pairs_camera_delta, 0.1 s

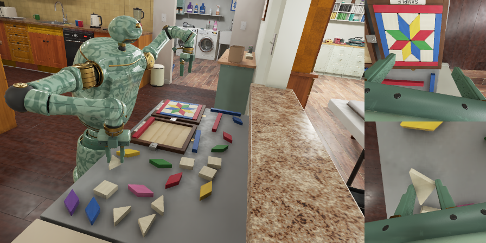R -258 146 900, -8 90 43, 99 3 11, 38. L 22 -307 1453, -8 90 43, 43 -36 83, 110. Base. Camera 592, 8 -90 -43

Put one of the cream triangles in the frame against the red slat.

R: position x=+9 y=-31 z=+2 rotation rx=+0.4 ry=+0.8 rz=+0.6 grip=-38 | L: position x=+0 y=+0 z=+0 | base forward=+0 left=+0 turn_left=+0.0
